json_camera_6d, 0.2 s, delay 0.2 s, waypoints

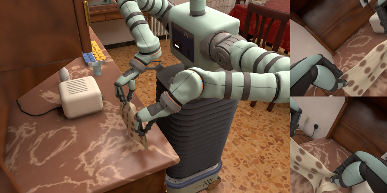R -70 17 760, -1 93 36, -90 15 -42, 0, tips 13 30 105, 15 42 105, 3 38 105. L -7 102 646, -19 75 63, 90 -12 41, 0, tips 13 -30 105, 18 -42 105, 4 -42 105. Camera 584, 0 -80 -60
{"right": {"position": [-0.070, 0.017, 0.760], "rotation": [0.445, 0.325, -0.835, -0.896, 0.146, -0.420], "gripper": 0.000, "thumb": [0.013, 0.030, 0.105], "index": [0.015, 0.042, 0.105], "middle": [0.003, 0.038, 0.105]}, "left": {"position": [-0.007, 0.102, 0.646], "rotation": [-0.382, -0.648, 0.659, 0.905, -0.117, 0.410], "gripper": 0.000, "thumb": [0.013, -0.030, 0.105], "index": [0.018, -0.042, 0.105], "middle": [0.004, -0.042, 0.105]}}

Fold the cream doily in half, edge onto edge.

{"right": {"position": [-0.070, 0.018, 0.760], "rotation": [0.444, 0.318, -0.838, -0.896, 0.150, -0.418], "gripper": 0.000, "thumb": [0.014, 0.047, 0.099], "index": [0.016, 0.031, 0.101], "middle": [0.004, 0.034, 0.103]}, "left": {"position": [-0.007, 0.102, 0.646], "rotation": [-0.379, -0.648, 0.661, 0.906, -0.113, 0.408], "gripper": 0.000, "thumb": [0.014, -0.045, 0.100], "index": [0.016, -0.033, 0.102], "middle": [0.004, -0.038, 0.103]}}
